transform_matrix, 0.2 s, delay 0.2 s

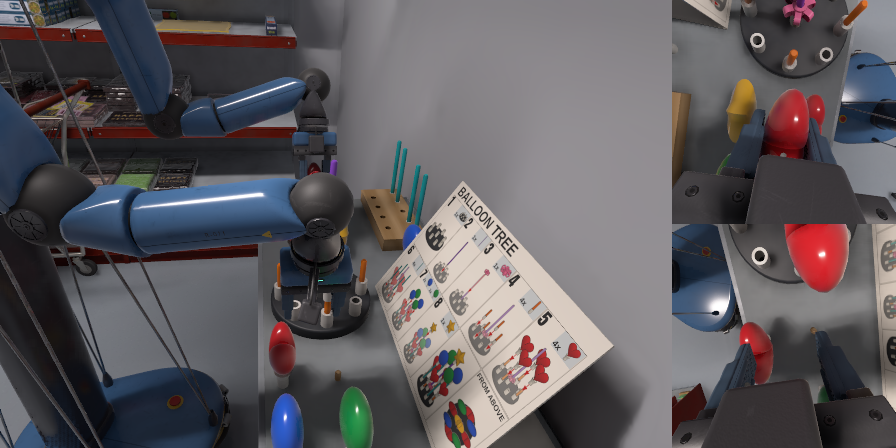R 550 -93 171, -8 26 -96, 95 31 0, 63. L 475 264 189, 13 -39 -91, -95 -33 1, 39. Base. Camera 644 -562 622, -12 84 -53, 98 17 6
right matrix: -0.298 0.951 -0.084 0.550 0.915 0.310 0.260 -0.093 0.273 0.000 -0.962 0.171; gripper: 0.063
left matrix: 0.300 -0.945 0.128 0.475 -0.863 -0.326 -0.386 0.264 0.407 0.005 -0.913 0.189; gripper: 0.039
base: 0.000 0.000 0.000

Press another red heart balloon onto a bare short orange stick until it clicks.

right matrix: -0.303 0.948 -0.093 0.538 0.906 0.317 0.280 -0.105 0.295 0.000 -0.956 0.160
left matrix: 0.298 -0.945 0.133 0.481 -0.858 -0.326 -0.396 0.247 0.418 0.004 -0.909 0.197; gripper: 0.037
